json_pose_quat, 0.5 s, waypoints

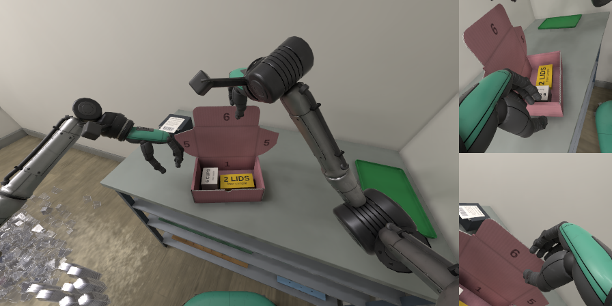R 507 -14 313, 36 7 -93, 91 19 37, 29, tips 15 24 124, 21 68 125, 4 68 125, -13 68 122, -27 70 109. L 435 175 167, -26 -25 -93, -46 88 -11, 28, tips 15 -25 125, 21 -68 125, 4 -69 126, -12 -69 122, -27 -71 109. Base. Head 0 40. Camera 117 1 533, 71 0 -70, 1 -100 0
{"right": {"position": [0.507, -0.014, 0.313], "rotation": [0.121, 0.620, 0.762, 0.144], "gripper": 0.029, "thumb": [0.015, 0.024, 0.124], "index": [0.021, 0.068, 0.125], "middle": [0.004, 0.068, 0.125], "ring": [-0.013, 0.068, 0.122], "little": [-0.027, 0.070, 0.109]}, "left": {"position": [0.435, 0.175, 0.167], "rotation": [0.157, 0.223, -0.957, 0.095], "gripper": 0.028, "thumb": [0.015, -0.025, 0.125], "index": [0.021, -0.068, 0.125], "middle": [0.004, -0.069, 0.126], "ring": [-0.012, -0.069, 0.122], "little": [-0.027, -0.071, 0.109]}, "base": [0.000, 0.000, 0.000], "head": [0.006, 0.704]}

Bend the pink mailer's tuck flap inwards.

{"right": {"position": [0.530, -0.016, 0.322], "rotation": [0.126, 0.608, 0.768, 0.156], "gripper": 0.026, "thumb": [0.015, 0.026, 0.125], "index": [0.021, 0.067, 0.126], "middle": [0.004, 0.067, 0.125]}, "left": {"position": [0.435, 0.135, 0.124], "rotation": [-0.097, 0.089, -0.991, 0.026], "middle": [0.004, -0.069, 0.125], "little": [-0.027, -0.070, 0.109]}, "head": [0.009, 0.704]}
